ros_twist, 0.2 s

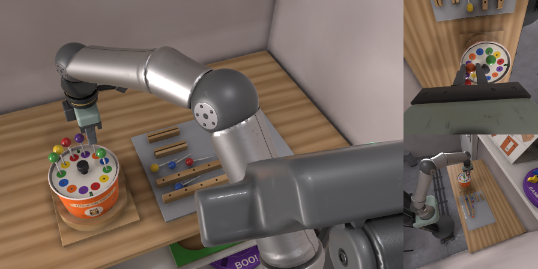R 579 257 221, 5 3 -100, -100 0 -5, 22. Camera -118 286 944, 61 -28 -74, -39 -92 3

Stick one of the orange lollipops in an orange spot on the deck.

twist: {linear: {x: -0.005, y: 0.002, z: -0.030}, angular: {x: -0.04, y: -0.08, z: 0.00}}
gripper: {position: 0.000}
